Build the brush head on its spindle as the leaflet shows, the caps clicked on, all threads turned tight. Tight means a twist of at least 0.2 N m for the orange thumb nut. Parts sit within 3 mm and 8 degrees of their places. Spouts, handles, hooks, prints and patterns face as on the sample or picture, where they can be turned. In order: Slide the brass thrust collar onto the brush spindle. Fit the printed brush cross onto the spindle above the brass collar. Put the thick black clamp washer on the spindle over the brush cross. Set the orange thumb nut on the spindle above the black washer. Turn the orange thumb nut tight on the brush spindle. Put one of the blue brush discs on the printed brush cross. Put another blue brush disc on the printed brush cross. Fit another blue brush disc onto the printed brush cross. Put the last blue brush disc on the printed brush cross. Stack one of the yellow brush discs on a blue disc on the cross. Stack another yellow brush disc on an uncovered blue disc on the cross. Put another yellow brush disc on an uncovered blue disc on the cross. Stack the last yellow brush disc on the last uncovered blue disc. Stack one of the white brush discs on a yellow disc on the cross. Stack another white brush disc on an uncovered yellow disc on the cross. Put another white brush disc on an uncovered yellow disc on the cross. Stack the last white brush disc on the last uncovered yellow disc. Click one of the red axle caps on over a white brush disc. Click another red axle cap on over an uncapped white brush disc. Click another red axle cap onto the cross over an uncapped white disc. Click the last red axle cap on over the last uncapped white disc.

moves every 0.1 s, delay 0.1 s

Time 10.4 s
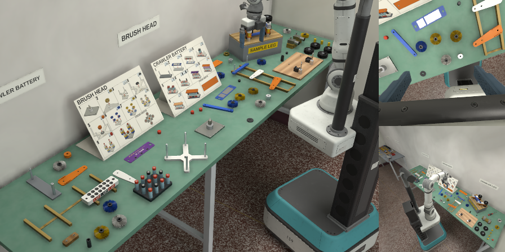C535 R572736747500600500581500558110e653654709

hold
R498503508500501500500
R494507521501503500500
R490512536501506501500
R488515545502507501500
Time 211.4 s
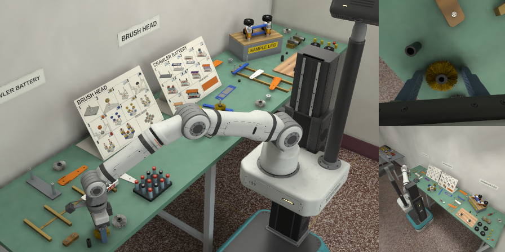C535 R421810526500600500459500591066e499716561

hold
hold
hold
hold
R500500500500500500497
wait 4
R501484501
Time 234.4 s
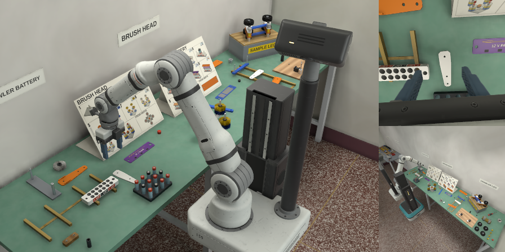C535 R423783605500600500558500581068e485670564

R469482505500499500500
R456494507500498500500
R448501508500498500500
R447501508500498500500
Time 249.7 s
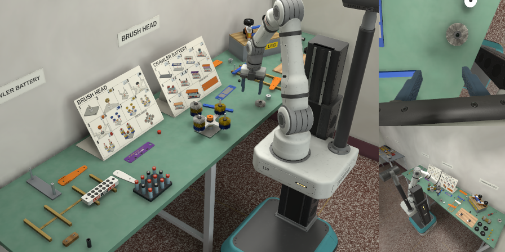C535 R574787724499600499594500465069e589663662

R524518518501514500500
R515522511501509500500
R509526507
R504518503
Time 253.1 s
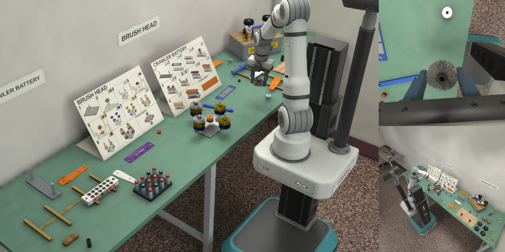C535 R578775723500600501589500455051e593659654

R473499464499481500500
R469500458499480500500
R466500454500481500500
R465500454500481501500
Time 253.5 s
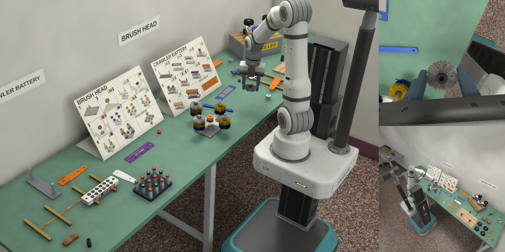C535 R567775707501600500598499480051e591656644

R465500454499481501500
R465499454499481500500
R465499455500481500500
R465500455500481501500
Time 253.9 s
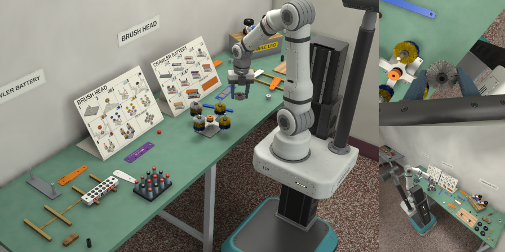C535 R552775689501600500600499507051e591654634

R467500457499481501500
R470501460499481501500
R477507471499487500500
R486512482
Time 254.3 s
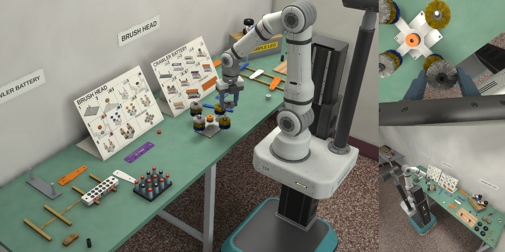C535 R539775672500600500594500533051e591654628

R493511493
R498504498500500501500
R500500500
hold
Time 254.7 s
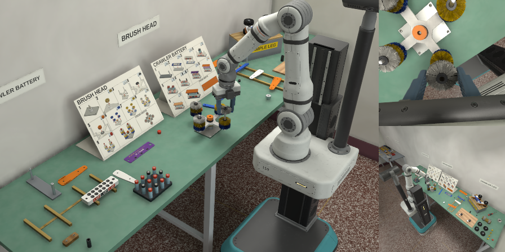C535 R537778669500600500594500535051e588654629

R500501500
R499504500
R499508500
R499509500
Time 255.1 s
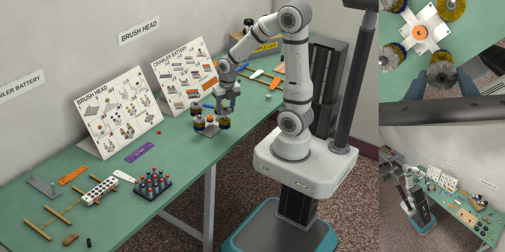C535 R537779669500600500594500535051e588654630

R500507500
R500505500
hold
hold
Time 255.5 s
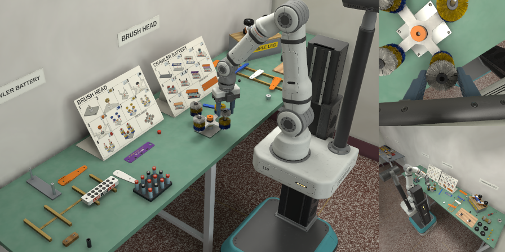C535 R537782669500600500594500535051e585655631

hold
R500507500
R500514500
R500516500
R500512500
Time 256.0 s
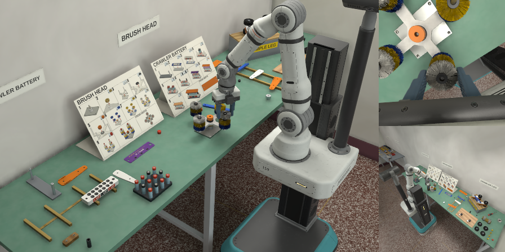C535 R537786669500600500594500535051e583655633

R500506500
hold
hold
R500500500500500500513
hold
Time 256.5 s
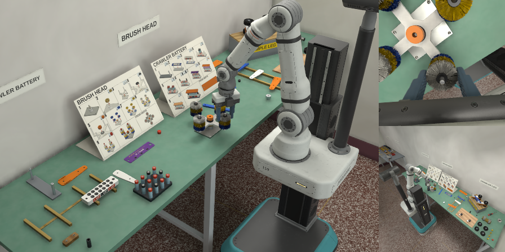C535 R537788669500600500594500535051e581656635

hold
hold
R500497500
R499485502
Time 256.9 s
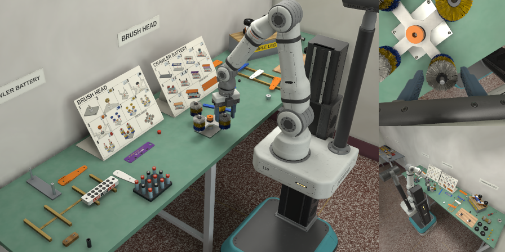C535 R537788669500600500594500535064e581656635

R499470506500500500505
R497461517
R495461529500501500500
R493471542500503500500
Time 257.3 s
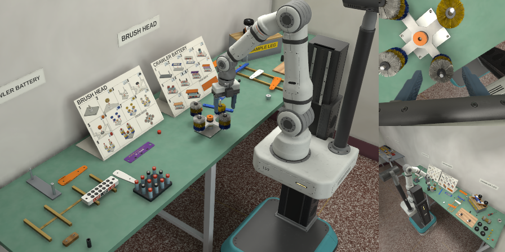C535 R536776674500600500594500535069e587654631

R492483549500504500500
R491499552500503499500
R491511552500503499500
R491523549500503500500
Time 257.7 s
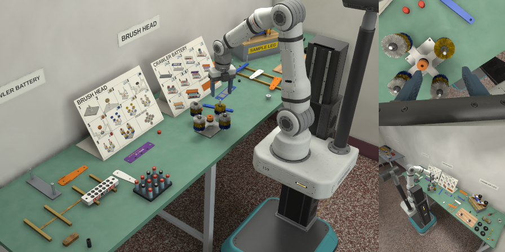C535 R533771694500600499595500531069e584656637

R492529544501503500500
R494528536501502500500
R495522527501502500500
R498512515
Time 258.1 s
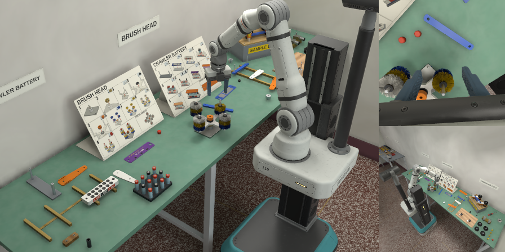C535 R530781711500600499596500527069e574662654

hold
hold
hold
R499500500
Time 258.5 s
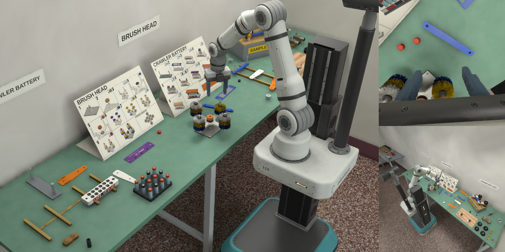C535 R530783713500600500597500526069e572664657

B498500500
B495500500
B492500500
B489500500
B485500500
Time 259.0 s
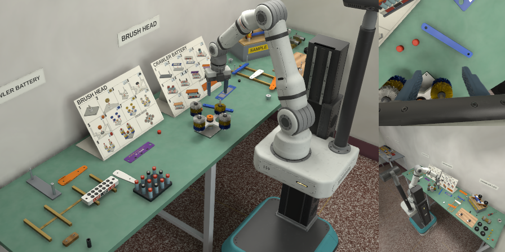C535 R531783714500600500597500526069e573664659

B481500500
B477500500
B474500500
B471500500
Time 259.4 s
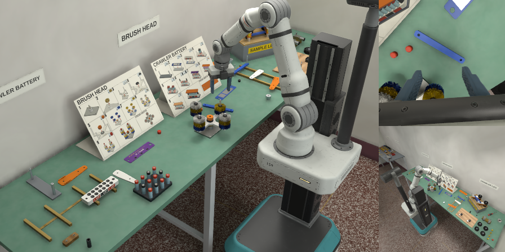C535 R535783720500600500597500526069e577664664

B468500500
B465500500
B462500500
B459500501
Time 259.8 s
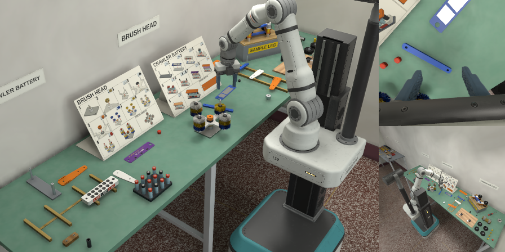C535 R543783730500600500597500526069e585664674

B456500501
B454500501
B452500501
B450500501
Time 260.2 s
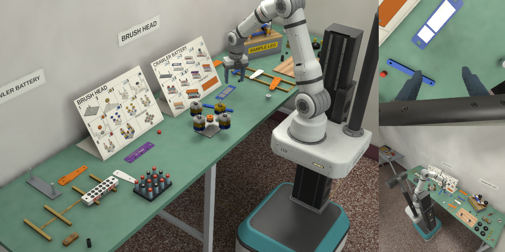C535 R554783744500600500597500526069e596664688

B447500501
B446500501
B444500501
B443500501
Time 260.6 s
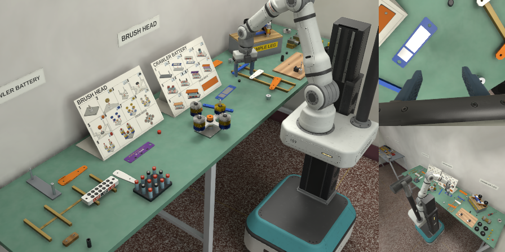C535 R568783761500600500597500526069e610664705

B442500501
B441500501
B440500502
B439499502
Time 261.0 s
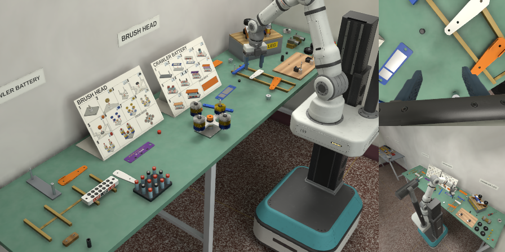C535 R582783779500600500597500526069e624664723

B439499502
B439499501
B440499501
B440499501
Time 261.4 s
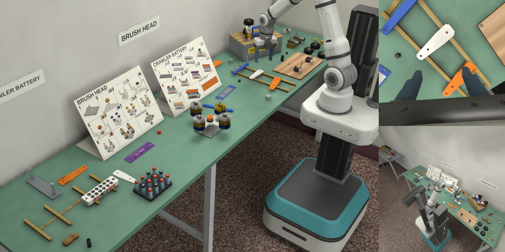C535 R598783798500600500596500526069e640664743

B440499500
B441499499
B442499499
B444499499
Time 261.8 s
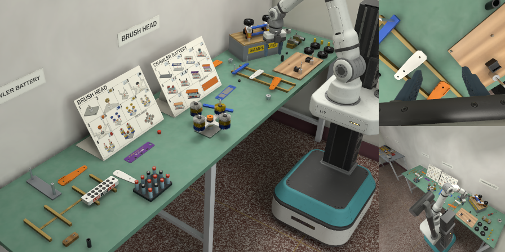C535 R613783817500600500596500527069e655664762

B445499498
B446499498
B448499498
B450499498
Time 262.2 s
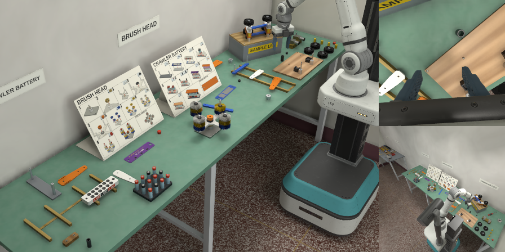C535 R627783835500600500596500527069e669664779

B453499498
B455499498
B457500498
B460500498
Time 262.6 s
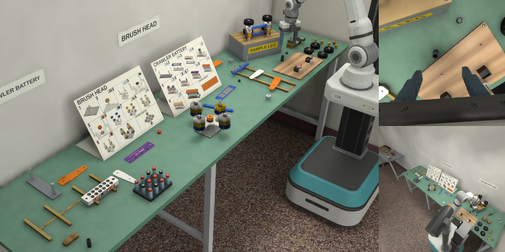C535 R639783850500600500596500527069e681664795

B463500498
B466500498
B468500498
B472500498
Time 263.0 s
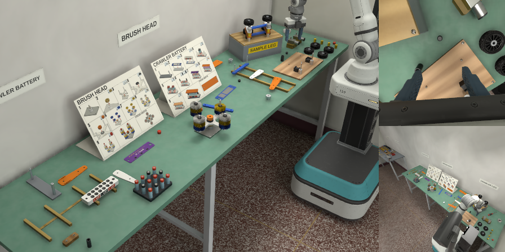C535 R648783862500600500596500527069e691664807

B475500498
B479500498
B482500498
B486500498
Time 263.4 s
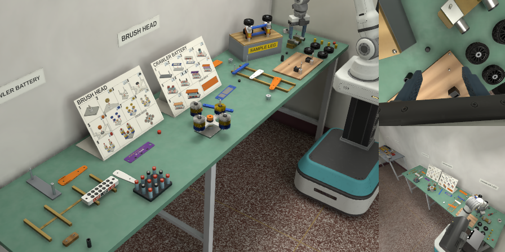C535 R655783871500600500596500527069e697664815

B489500498
B492500498
hold
hold
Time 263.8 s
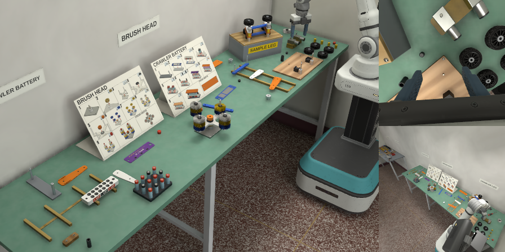C535 R658783875500600500596500527069e700664819

hold
R502486504 B500500500
R505474511
R510475526500501500500
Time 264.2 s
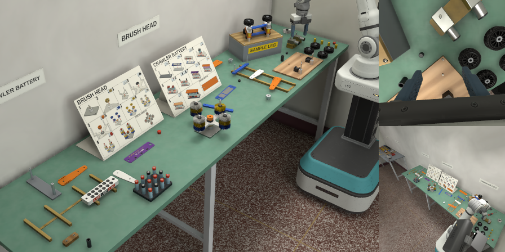C535 R658782875500600500596500527069e701664819

R514487541500502500500
R510496551500502500500
R504499553500502500500
R498500553
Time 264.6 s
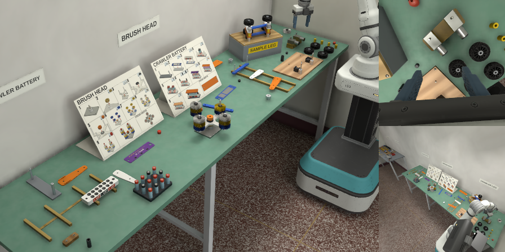C535 R663774890500600500597500525069e703666824

R495501555
R494500555
R493500554
R494500554501501500500
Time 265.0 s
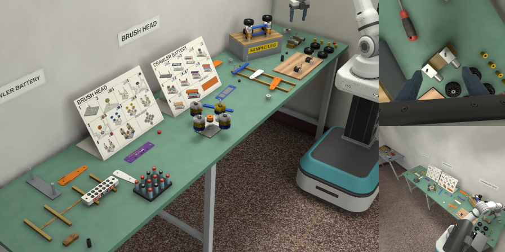C535 R661774912500600499597500524069e700676839

R494501553
R494504553
R493509552500501500500
R494520545
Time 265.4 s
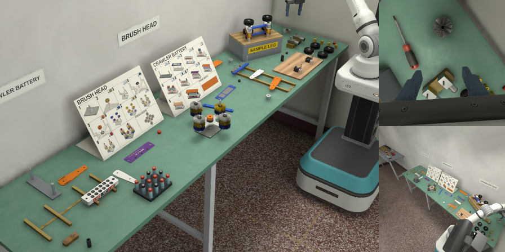C535 R659774934500600499597500523069e696691854

R495531535
R497540522
R498543512
R499539504
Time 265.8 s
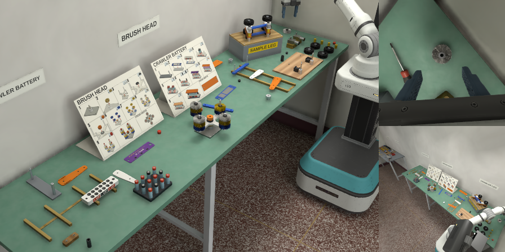C535 R658786949500600499597500523069e693710866

R500531501
R500517500
R500506500
hold
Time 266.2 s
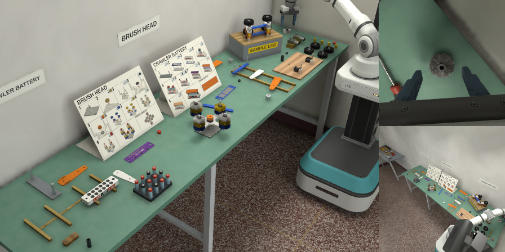C535 R657799950500600499597500523069e692716868

hold
hold
R499509499
R499518499
R500521499500500501500
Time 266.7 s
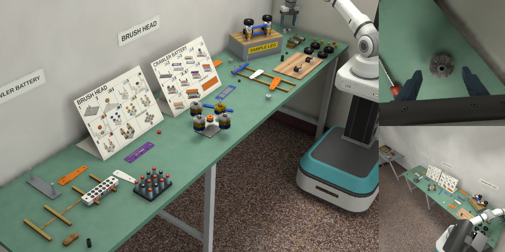C535 R657800950500600500597500523069e692717869

R500517500
R501514500
R500513500
R500508500
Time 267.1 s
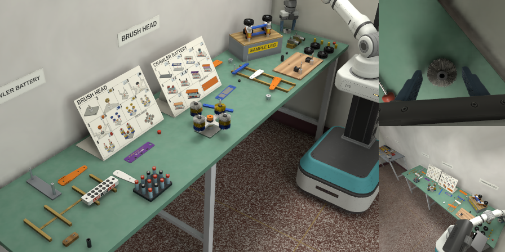C535 R657808950499600500597501523069e692720870

hold
hold
R500499500500500500479
hold
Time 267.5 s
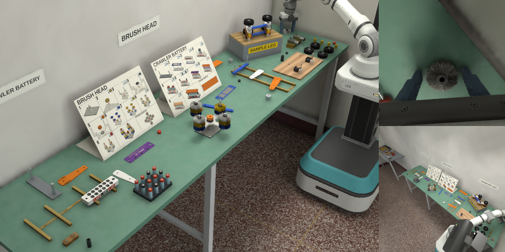C535 R657810950499600500597501523069e692721870

hold
R500500499
hold
hold
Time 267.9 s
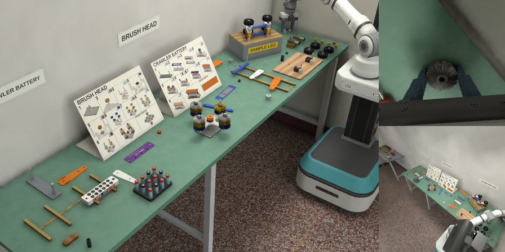C535 R657809950499600500597501523051e692720870

R500500500500500499496
hold
R499500500500500500500
hold
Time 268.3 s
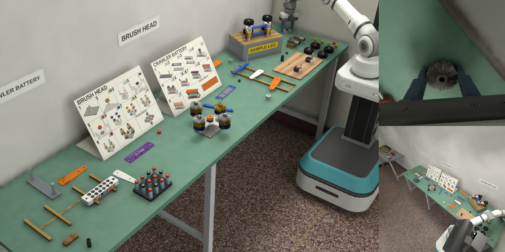C535 R657809950500600500597500523050e692721870

hold
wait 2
R500483500
R500465500
R500448500
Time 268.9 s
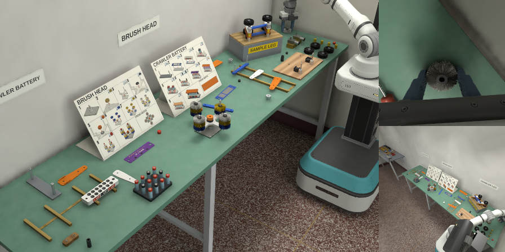C535 R657806950500600500597501523050e692720870

R500444498
R497442493
R494444485
R489451473500496500500
